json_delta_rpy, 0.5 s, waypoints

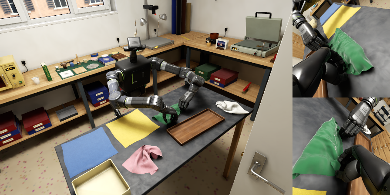R 629 -110 31, -1 0 -100, 13 99 0, 28, tips 15 25 124, 21 68 125, 4 69 125, -12 69 122, -27 71 110. L 600 70 32, 0 0 -100, 11 99 0, 28, tips 15 -25 124, 21 -68 125, 4 -68 125, -12 -69 122, -27 -71 110. Base. Camera 1319 -738 823, -70 46 -54, 59 80 -8

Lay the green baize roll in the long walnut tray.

{"right": {"position": {"x": -30.8, "y": -51.0, "z": 33.8}, "rotation": {"roll": 0.0, "pitch": -0.1, "yaw": -30.3}, "thumb": {"thumb_x": 0.0, "thumb_y": -0.8, "thumb_z": 0.2}, "middle": {"middle_x": -0.2, "middle_y": 0.6, "middle_z": 0.2}, "ring": {"ring_x": 0.0, "ring_y": 0.1, "ring_z": 0.0}, "little": {"little_x": 0.1, "little_y": 0.2, "little_z": 0.0}}, "left": {"position": {"x": -19.7, "y": 42.8, "z": 33.0}, "rotation": {"roll": -0.1, "pitch": -0.3, "yaw": 34.4}, "thumb": {"thumb_x": 0.0, "thumb_y": -0.1, "thumb_z": 0.0}, "index": {"index_x": 0.0, "index_y": 0.1, "index_z": 0.0}, "middle": {"middle_x": 0.0, "middle_y": 0.1, "middle_z": 0.0}, "ring": {"ring_x": 0.0, "ring_y": -0.1, "ring_z": 0.0}, "little": {"little_x": 0.1, "little_y": -0.2, "little_z": 0.0}}}
